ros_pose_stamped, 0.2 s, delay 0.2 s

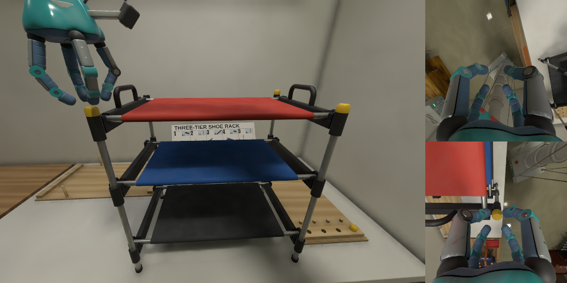R 487 26 465, 0 -1 -100, -39 92 -1, 32, tips 0 -23 123, 23 0 123, 0 23 123, -23 0 123. L 332 269 503, 0 19 -98, 100 0 0, 40, tips 0 27 123, 27 0 123, 0 -27 123, -26 0 123. Base. Head -26 23. Camera 160 -40 497, 83 -40 -39, -43 -90 0
right_pose: {position: {x: 0.4874, y: 0.0259, z: 0.4651}, orientation: {x: 0.199, y: -0.980, z: 0.004, w: 0.000}}
right_gripper: {position: 0.0325}
right_thumb: {thumb_x: 0.0000, thumb_y: -0.0227, thumb_z: 0.1233}
right_index: {index_x: 0.0233, index_y: 0.0000, index_z: 0.1233}
right_middle: {middle_x: 0.0000, middle_y: 0.0232, middle_z: 0.1232}
right_ring: {ring_x: -0.0230, ring_y: 0.0000, ring_z: 0.1230}
left_pose: {position: {x: 0.3315, y: 0.2690, z: 0.5034}, orientation: {x: -0.703, y: -0.704, z: -0.068, w: 0.068}}
left_gripper: {position: 0.0403}
left_thumb: {thumb_x: 0.0000, thumb_y: 0.0268, thumb_z: 0.1232}
left_index: {index_x: 0.0267, index_y: 0.0000, index_z: 0.1230}
left_middle: {middle_x: 0.0000, middle_y: -0.0269, middle_z: 0.1233}
left_ring: {ring_x: -0.0261, ring_y: 0.0000, ring_z: 0.1231}
base: {forward: 0.0000, left: 0.0000, turn_left: 0.000}
head: {pan: -0.449, tilt: 0.401}

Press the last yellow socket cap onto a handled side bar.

right_pose: {position: {x: 0.4956, y: -0.0065, z: 0.5340}, orientation: {x: 0.144, y: -0.990, z: -0.008, w: -0.012}}
right_gripper: {position: 0.0323}
right_thumb: {thumb_x: 0.0000, thumb_y: -0.0224, thumb_z: 0.1235}
right_index: {index_x: 0.0232, index_y: 0.0000, index_z: 0.1234}
right_middle: {middle_x: 0.0000, middle_y: 0.0231, middle_z: 0.1233}
right_ring: {ring_x: -0.0232, ring_y: 0.0000, ring_z: 0.1232}
left_pose: {position: {x: 0.3314, y: 0.2691, z: 0.5035}, orientation: {x: -0.703, y: -0.704, z: -0.068, w: 0.068}}
left_gripper: {position: 0.0405}
left_thumb: {thumb_x: 0.0000, thumb_y: 0.0270, thumb_z: 0.1232}
left_index: {index_x: 0.0264, index_y: 0.0000, index_z: 0.1234}
left_middle: {middle_x: 0.0000, middle_y: -0.0267, middle_z: 0.1233}
left_ring: {ring_x: -0.0265, ring_y: 0.0000, ring_z: 0.1232}
